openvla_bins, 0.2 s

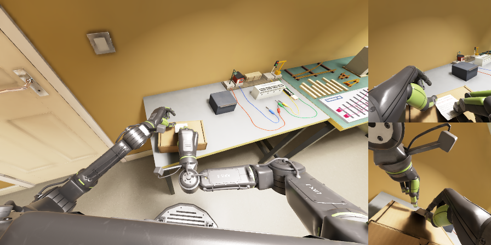R -9 40 614, -9 -24 97, 5 -97 -24, 0, tips 15 40 124, 17 52 125, 7 45 65, -10 41 58, -22 41 52. L -49 -17 658, 59 17 79, 6 97 -25, 17, tips 15 -24 124, 15 -69 125, 6 -43 74, -10 -40 66, -21 -39 60. Base. Head 5 52. Camera 619, 0 -61 -79

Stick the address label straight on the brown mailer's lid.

129 137 132 128 128 128 0 128 128 128 128 128 128 128 128 128 128 128 128 128 128 128 137 130 132 128 128 128 44 128 128 128 128 128 128 128 128 128 128 128 128 128 128 128 128 128 128 128 128
